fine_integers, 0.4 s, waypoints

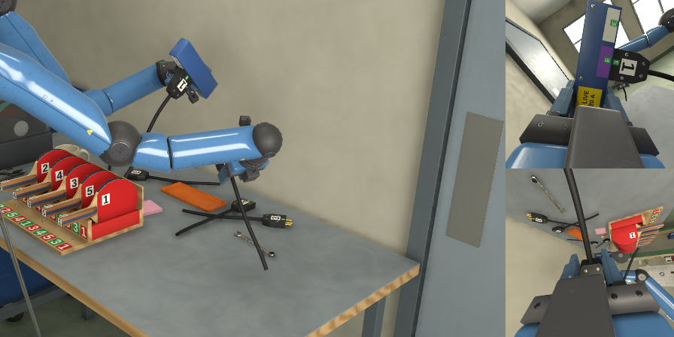R 646 -36 281, -17 72 -67, -95 -30 -7, 43. L 600 272 446, 34 -92 18, -63 -37 -69, 56. Base. Camera 318 -1660 959, 21 91 -37, 98 -20 6
64578,-3555,28056,-20101,14311,8269,4251,59965,27203,44628,9889,-15235,21325,5570,0,0,0

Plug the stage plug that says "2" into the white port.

62045,36,32423,-17220,14898,11141,3286,58626,26975,45056,8872,-15158,21448,4635,4,-6,-5
